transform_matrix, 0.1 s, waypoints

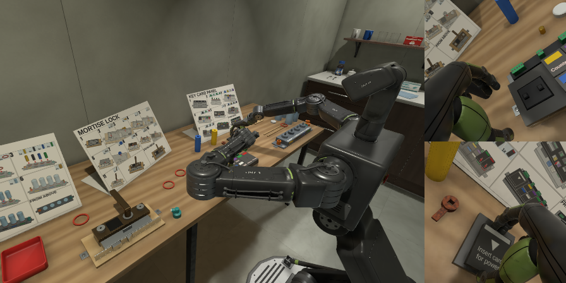R 672 -250 26, 0 0 -100, 100 6 0, 64, tips 15 8 124, 23 87 125, 7 87 125, -9 40 59, -21 40 53. L 457 135 105, 0 -1 -100, -100 0 0, 60, tips 15 -9 124, 23 -85 125, 6 -84 125, -10 -40 66, -21 -40 59. Base. Camera -62 779 703, 59 -64 -50, -71 -70 7
right matrix: -0.060 0.998 -0.005 0.672 0.998 0.060 0.004 -0.250 0.004 -0.004 -1.000 0.026; gripper: 0.064; thumb: 0.015 0.008 0.124; index: 0.023 0.087 0.125; middle: 0.007 0.087 0.125; ring: -0.009 0.040 0.059; little: -0.021 0.040 0.053
left matrix: -0.004 -1.000 -0.002 0.457 -1.000 0.004 -0.007 0.135 0.007 0.002 -1.000 0.105; gripper: 0.060; thumb: 0.015 -0.009 0.124; index: 0.023 -0.085 0.125; middle: 0.006 -0.084 0.125; ring: -0.010 -0.040 0.066; little: -0.021 -0.040 0.059
base: 0.000 0.000 0.000

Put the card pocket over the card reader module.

right matrix: -0.060 0.998 -0.004 0.673 0.998 0.060 0.004 -0.250 0.004 -0.004 -1.000 0.043; gripper: 0.049; thumb: 0.016 0.031 0.122; index: 0.023 0.076 0.125; middle: 0.006 0.075 0.124; ring: -0.009 0.041 0.057; little: -0.021 0.041 0.052
left matrix: -0.004 -1.000 -0.002 0.448 -1.000 0.004 -0.006 0.152 0.006 0.002 -1.000 0.111; index: 0.023 -0.084 0.125
